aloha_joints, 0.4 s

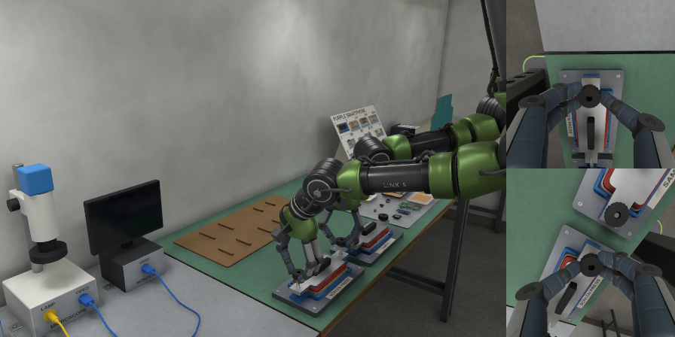R joints -49 -9 90 -12 -45 -161, 337 51 83, -3 -2 -100, -82 -58 4, 20, tips 0 -20 144, 12 17 146, -12 17 147. L joints 9 -26 104 13 -41 159, 334 246 84, -3 1 -100, 100 -9 -4, 21, tips 0 20 145, 12 -19 147, -12 -18 146. Torso joints 833. Base. Camera -114 898 569, 63 -71 -30, -75 -66 -1
[0.155, -0.460, 1.808, 0.223, -0.710, 2.778, 0.17, 0.000, 0.020, 0.145, 0.012, -0.019, 0.147, -0.012, -0.018, 0.146, -0.855, -0.150, 1.570, -0.206, -0.788, -2.804, 0.16, 0.000, -0.020, 0.144, 0.012, 0.017, 0.146, -0.012, 0.017, 0.147, 0.833, 0.000, 0.000, 0.000]

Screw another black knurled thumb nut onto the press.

[0.167, -0.450, 1.781, 0.252, -0.703, 2.743, 0.05, 0.000, 0.012, 0.143, 0.012, -0.012, 0.145, -0.012, -0.013, 0.144, -0.856, -0.145, 1.542, -0.217, -0.765, -2.793, 0.04, 0.000, -0.011, 0.142, 0.012, 0.010, 0.144, -0.012, 0.009, 0.144, 0.833, 0.000, 0.000, 0.000]
